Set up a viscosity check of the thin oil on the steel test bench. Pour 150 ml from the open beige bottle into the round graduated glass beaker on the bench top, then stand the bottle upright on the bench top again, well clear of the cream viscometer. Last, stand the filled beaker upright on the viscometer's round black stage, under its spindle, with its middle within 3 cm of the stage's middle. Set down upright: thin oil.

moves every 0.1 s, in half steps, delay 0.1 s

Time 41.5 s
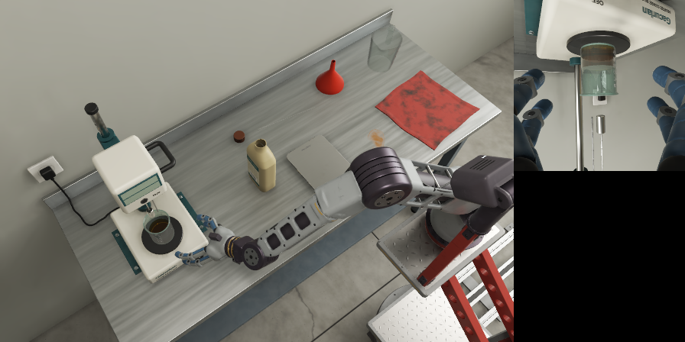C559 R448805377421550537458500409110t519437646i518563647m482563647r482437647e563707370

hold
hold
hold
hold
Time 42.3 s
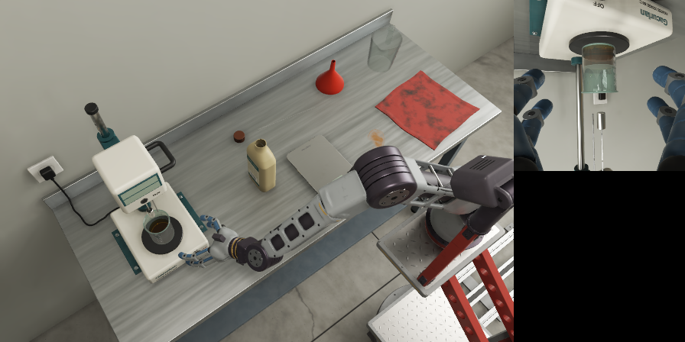C559 R449805376422550537457500410110t519437646i518563647m482563647r482437647e563706370

hold
hold
hold
hold
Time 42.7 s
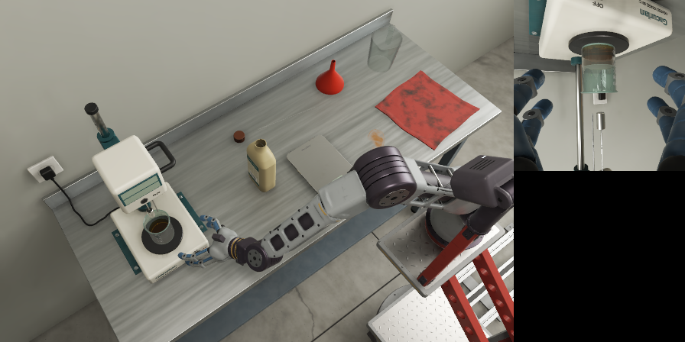C559 R449805376422550537457500410110t519437646i518563647m482563647r482437647e563706370

hold
hold
hold
hold
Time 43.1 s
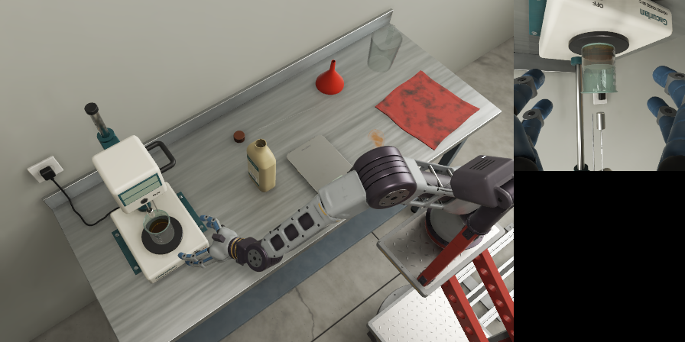C559 R449805376422550537457500410110t519437646i518563647m482563647r482437647e563706370

hold
hold
hold
hold
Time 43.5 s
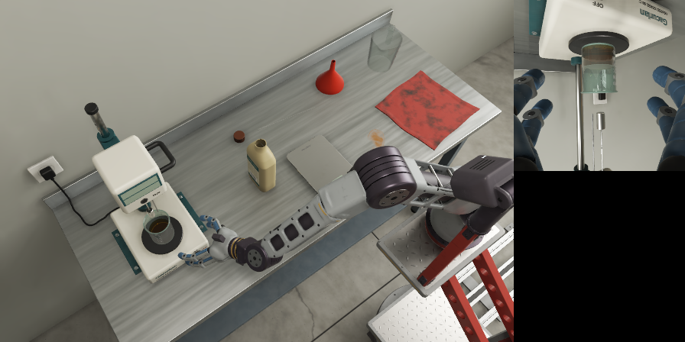C559 R449805376422550537457500410110t519437646i518563647m482563647r482437647e563706370

hold
hold
hold
hold
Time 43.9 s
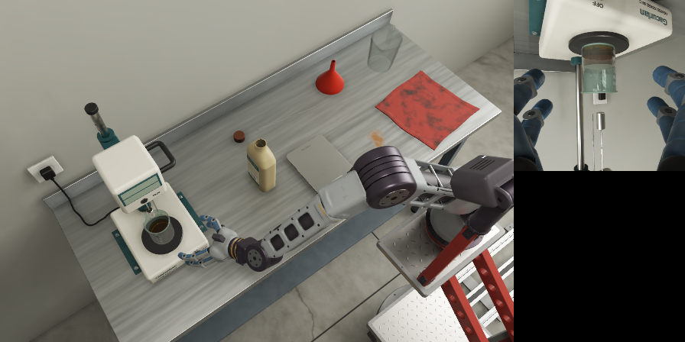C559 R449805376422550537457500410110t519437646i518563647m482563647r482437647e563706370

done
